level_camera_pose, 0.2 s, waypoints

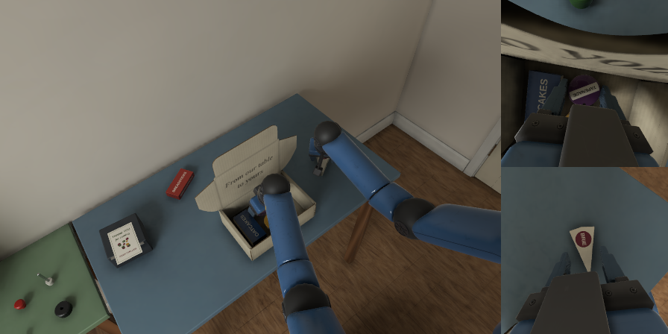R 175 942 753, 7 93 37, 98 0 -19, 58. L -43 973 586, -21 93 30, 81 0 58, 63. Base. Camera 1000, -6 79 61, 100 8 0
R544736438507593537598500481058 L489743396479593530581500558063 B500500500

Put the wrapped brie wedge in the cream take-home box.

L488717394477593530581501559056
